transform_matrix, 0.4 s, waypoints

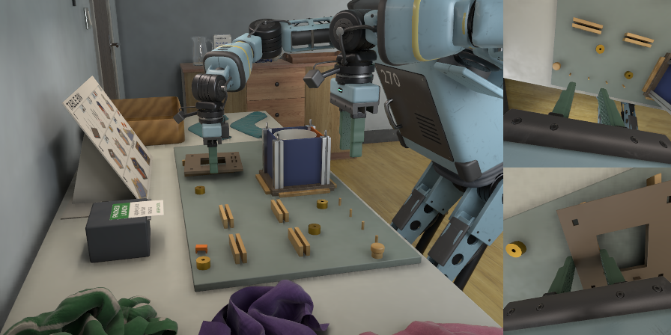R 583 -93 45, 0 0 -100, -9 -100 0, 42. L 368 314 197, 0 0 -100, 1 -100 0, 38. Base. Camera 705 1114 449, -17 -93 -32, -98 19 -2
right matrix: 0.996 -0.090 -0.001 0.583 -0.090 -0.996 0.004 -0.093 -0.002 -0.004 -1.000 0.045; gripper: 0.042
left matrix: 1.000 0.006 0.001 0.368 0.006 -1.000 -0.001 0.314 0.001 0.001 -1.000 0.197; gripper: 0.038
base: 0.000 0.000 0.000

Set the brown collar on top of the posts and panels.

right matrix: 0.995 -0.099 0.000 0.583 -0.099 -0.995 -0.006 -0.093 0.001 0.006 -1.000 0.063; gripper: 0.030
left matrix: 1.000 0.006 0.002 0.368 0.006 -1.000 -0.004 0.314 0.002 0.004 -1.000 0.197
